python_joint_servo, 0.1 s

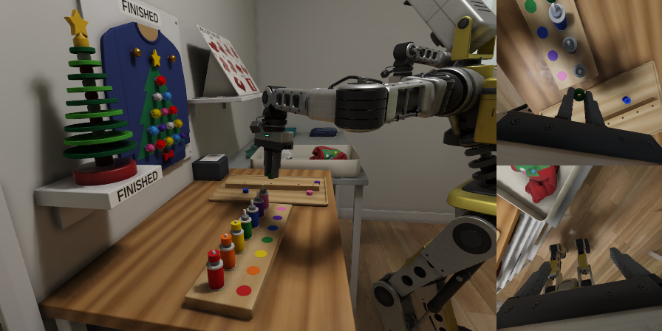R joints 115 48 -87 126 -63 97 -99, 306 -151 245, 0 0 -100, 0 -100 0, 110. L joints 99 97 -97 109 -97 95 -75, 318 503 116, -1 12 -99, 100 5 0, 20. Torso joints 381. Base. Camera -279 989 356, 80 -54 -27, -58 -82 -5
right.servo_j([2.015, 0.833, -1.516, 2.205, -1.099, 1.695, -1.730])
right.gripper.move(0.110)
left.servo_j([1.736, 1.692, -1.694, 1.907, -1.692, 1.652, -1.308])
left.gripper.move(0.020)
torso.move(0.381)
base.move(0.000, 0.000, 0.000)

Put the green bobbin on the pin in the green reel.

right.servo_j([2.017, 0.832, -1.515, 2.204, -1.097, 1.697, -1.731])
left.servo_j([1.806, 1.809, -1.720, 1.862, -1.721, 1.657, -1.637])
left.gripper.move(0.010)
